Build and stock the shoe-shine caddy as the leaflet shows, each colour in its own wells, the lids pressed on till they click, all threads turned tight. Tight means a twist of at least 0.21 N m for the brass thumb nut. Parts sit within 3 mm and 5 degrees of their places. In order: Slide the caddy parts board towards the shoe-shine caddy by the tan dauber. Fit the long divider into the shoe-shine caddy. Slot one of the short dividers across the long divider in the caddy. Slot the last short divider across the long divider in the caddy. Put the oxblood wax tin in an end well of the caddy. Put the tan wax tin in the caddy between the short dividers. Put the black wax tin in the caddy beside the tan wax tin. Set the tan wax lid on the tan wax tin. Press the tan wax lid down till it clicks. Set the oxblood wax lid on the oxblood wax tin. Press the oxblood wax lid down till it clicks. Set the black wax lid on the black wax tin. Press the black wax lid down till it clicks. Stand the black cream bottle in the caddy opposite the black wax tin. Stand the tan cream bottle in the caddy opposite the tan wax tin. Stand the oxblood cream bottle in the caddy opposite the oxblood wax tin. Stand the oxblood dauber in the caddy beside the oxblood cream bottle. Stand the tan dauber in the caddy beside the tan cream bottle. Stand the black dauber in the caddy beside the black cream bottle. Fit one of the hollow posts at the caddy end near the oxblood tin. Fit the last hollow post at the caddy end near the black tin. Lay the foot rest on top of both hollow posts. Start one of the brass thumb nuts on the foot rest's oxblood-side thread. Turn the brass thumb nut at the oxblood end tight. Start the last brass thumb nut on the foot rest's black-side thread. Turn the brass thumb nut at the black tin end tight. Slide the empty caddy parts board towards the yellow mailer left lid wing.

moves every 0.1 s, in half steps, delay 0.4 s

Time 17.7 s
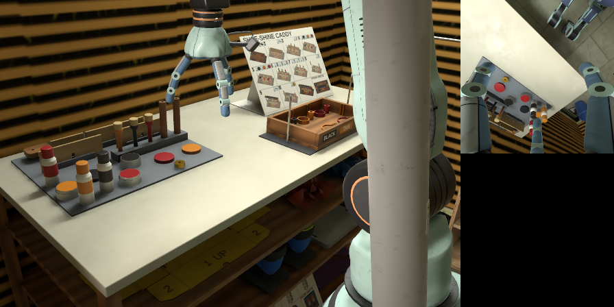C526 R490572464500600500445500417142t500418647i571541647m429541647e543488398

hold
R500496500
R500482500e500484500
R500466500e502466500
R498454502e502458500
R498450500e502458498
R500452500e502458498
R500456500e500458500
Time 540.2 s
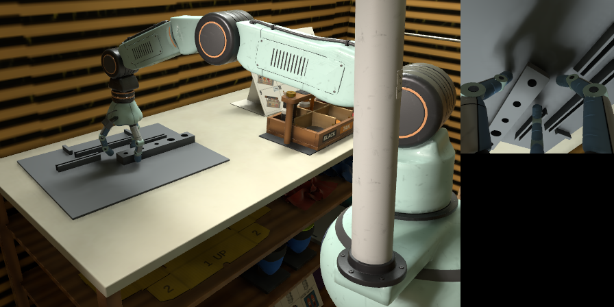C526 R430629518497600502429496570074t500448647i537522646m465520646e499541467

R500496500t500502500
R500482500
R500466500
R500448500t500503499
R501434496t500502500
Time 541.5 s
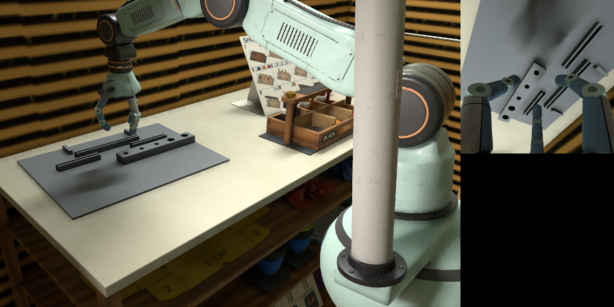C526 R432606511497600503429496570064t500461646i535520646m465520647e503520462

R523492399
R521492400
R521492400
R521492398
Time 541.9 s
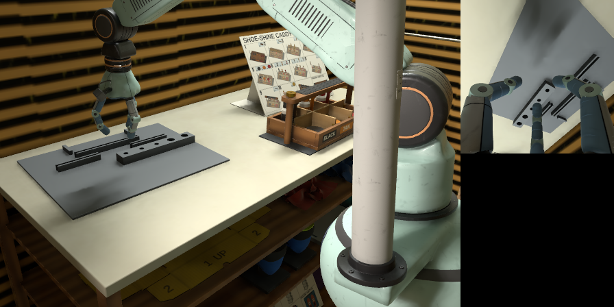C526 R436602490497600503429496570058t500463646i533519647m469518646e508502451

R521492398
R521492398
R520492402
R520492404
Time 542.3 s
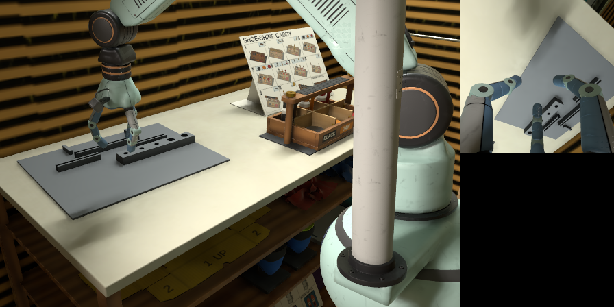C526 R440600470497600503429496570060t500462647i533519647m467519647e512491440

R518494412
R516496422
R513494435
R511496447
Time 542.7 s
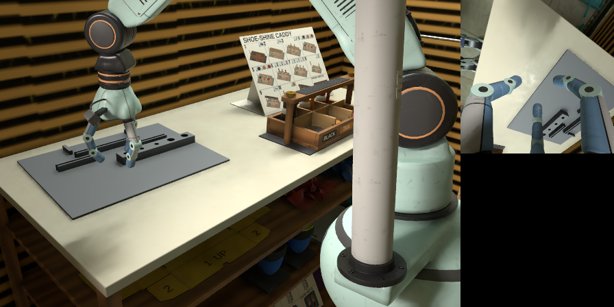C526 R445598445497600503429496570060t500462647i533519647m467519647e517484431

R508496459
R506498471
R503498484
hold
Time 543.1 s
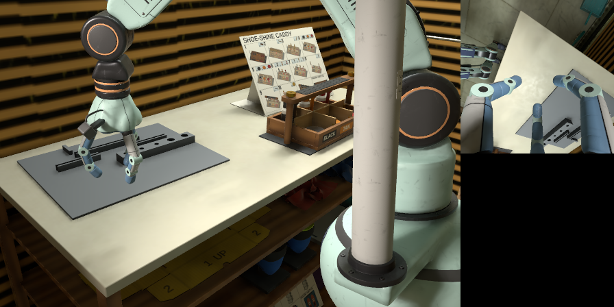C526 R449597428497600503429496570060t500462647i533519647m467519647e520480424

hold
hold
hold
hold
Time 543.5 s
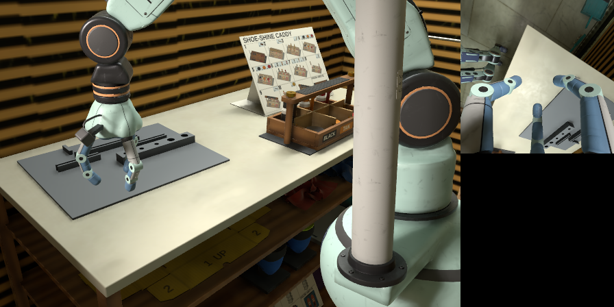C526 R450596421497600503429496570060t500462647i533519647m467519647e521479422

hold
hold
hold
hold
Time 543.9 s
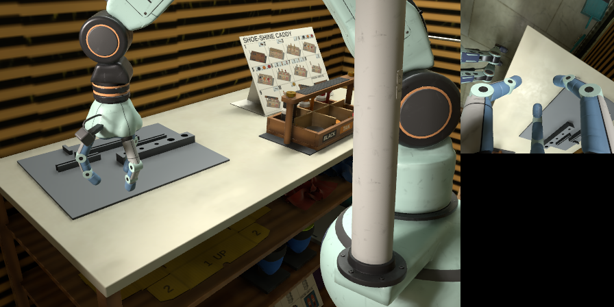C526 R450596421497600502429496570060t500462647i533519647m467519647e521479422

hold
hold
hold
hold
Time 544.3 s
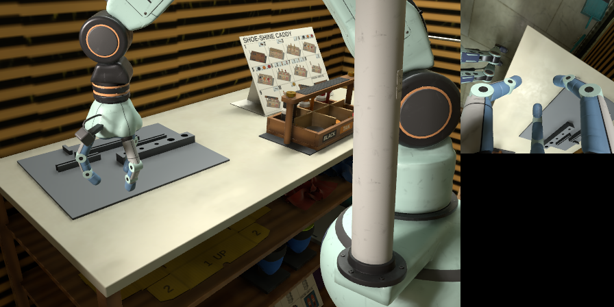C526 R450596421497600502429496570060t500462647i533519647m467519647e521479422

done
